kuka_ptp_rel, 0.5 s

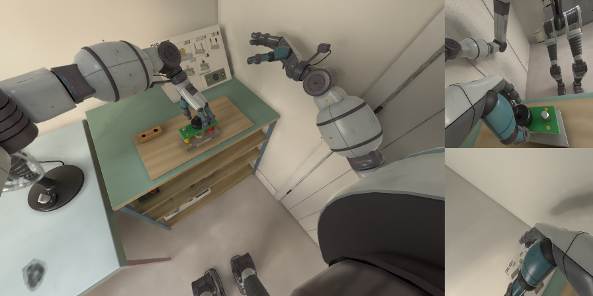R joints 16 42 16 120 -112 28 -110, 679 -373 365, 56 83 -1, 83 -56 6, 119, tips 21 -14 152, 30 130 154, 6 130 155. L joints 103 14 -97 75 122 -77 -89, 651 -121 134, 0 2 -100, 81 59 1, 62, tips 22 -17 153, 30 -99 155, 5 -99 155. Torso joints 499. Base. Camera 167 -28 654, 50 -22 -84, -40 -92 0

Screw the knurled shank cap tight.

R: PTP_REL {A1 -0.28, A2 -0.03, A3 -0.19, A4 -0.26, A5 0.25, A6 -0.24, A7 -0.39}
L: PTP_REL {A1 5.10, A2 9.06, A3 -8.10, A4 16.92, A5 -12.84, A6 32.36, A7 48.44}
L: GRIP(61.1)
SET_torso({t1 1.9})
